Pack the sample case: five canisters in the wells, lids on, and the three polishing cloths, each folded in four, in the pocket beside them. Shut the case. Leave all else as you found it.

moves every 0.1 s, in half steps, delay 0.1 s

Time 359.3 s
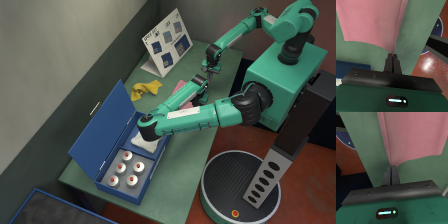C551 R562791548499600500407499536002e636718604 L538790487500600500593500464002e482729414

L502498499
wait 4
R500500500 L500500497
hold
hold
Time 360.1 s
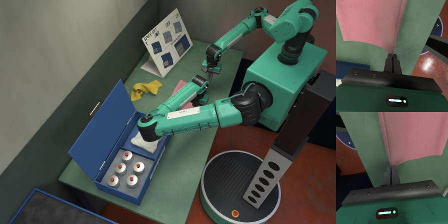C551 R562791548499600500407499536002e636718604 L538791487500600500593500464002e482730414

R502498499
L502498499
R503498498
R508500497 L505500497
R514502495 L513502494
R520504493 L520504491
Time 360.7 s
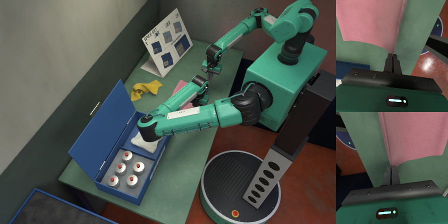C551 R563791548499600500407499537002e636719604 L539791487500600500593500464002e482730414

R525506490e508500501 L525506490
R525506490e508500501 L526506489
R525506490e508500501 L525506490
R525506490499498498500e511504502 L525506490
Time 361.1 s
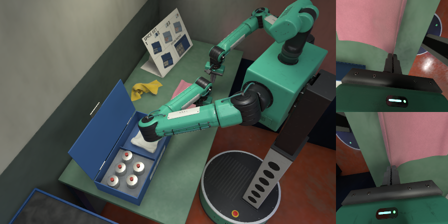C551 R568793546499600500407499536002e638719605 L544793485500600500593500464002e483732415

R525506490 L525506490
R526506491 L525506490
R526506491 L525506490
R525506490 L525508490
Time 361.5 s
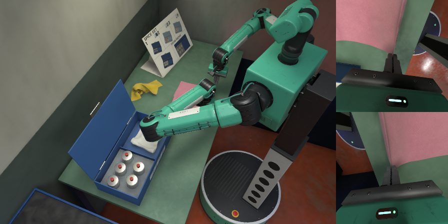C551 R573794544500600500407500536002e641720605 L549794483500600500593500464002e484735417

R523506491 L524506488
R519504492 L519504489
R513502494 L513502494
R508500497
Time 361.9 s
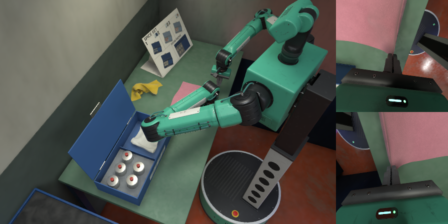C551 R577796542500600500407500536002e643721605 L553796481500600500593500464002e485738418

hold
hold
hold
R494498502 L496498501
R485496506502500499500 L486496505499500498500
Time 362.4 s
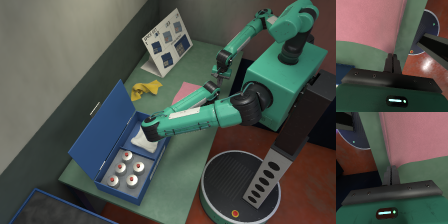C551 R577796542500600500407500536002e644721605 L553796481500600500593500464002e486738419

R471492511500500497500 L473492510
R462488515499500496500 L462490515498500497500
R456488517498500497500 L457488518498500497500e487470489
R452488519498500497500 L455488520499500496500
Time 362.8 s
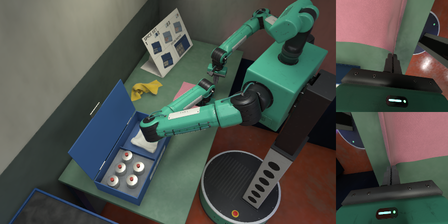C551 R570794545503600499407503536002e640720605 L547794484502600499593498464002e484735417

R453488521499500496500 L455490520499500496500
R455490520499500496500 L454492518498500494500
R452496519498500494500 L454494518497500492500
R452500519497500492500 L455498520496500491500
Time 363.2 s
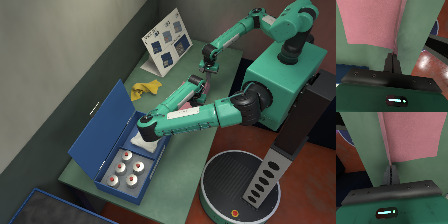C551 R560792550506600498407507536002e633719603 L536792489506600498593493464002e482730414

R452502519496500491500e452494485 L455502520496500491500
R455504520497500490500 L458506520497500490500
R457506518496500488500 L459510519496500488500
R463510517495500489500 L464514515496500488500
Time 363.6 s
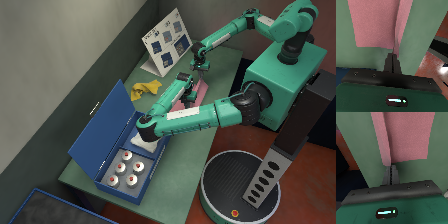C551 R549793554515599495408515536002e623718600 L526793493514599495592485464002e482728412

R468516513495500489500 L468518513496500488500
R471522511496500488500 L471520511494500487500
R471524511495500486500 L473522510494500487500
R472524512495500486500 L474524511495500486500
